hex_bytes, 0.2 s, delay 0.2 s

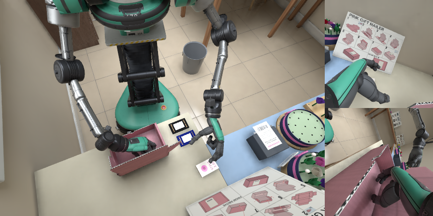R -66 825 162, 31 86 -41, 85 -6 52, 39, tips 15 19 124, 24 73 125, 7 74 126, -10 40 66, -22 39 60. L 162 701 151, -59 53 -61, -72 0 70, 83, tips 15 2 124, 24 -96 126, 7 -96 125, -10 -40 67, -21 -39 59. Base. Camera 1605, 1 90 43, 100 -1 0

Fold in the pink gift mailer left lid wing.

8008008008008008009648008008008008008008008008008008008008008008008938758DD80080080022D800800800800800800800800800800800800800800800800800800
